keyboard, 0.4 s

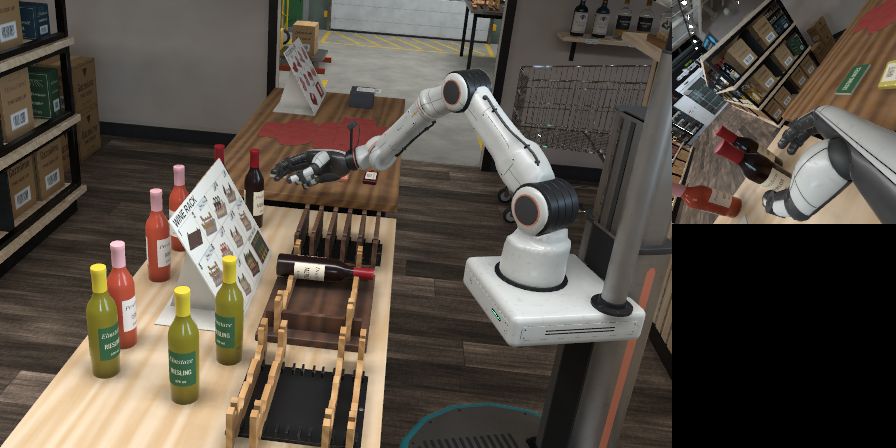R -103 745 1984, -80 31 -51, -48 18 86, 76, tips 22 18 177, 34 115 178, 9 115 178, -14 57 94, -30 56 84. Base. Camera 897, 3 41 91, 100 -6 0

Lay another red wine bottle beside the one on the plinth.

> a17 f22 w11 i9 q3 j2
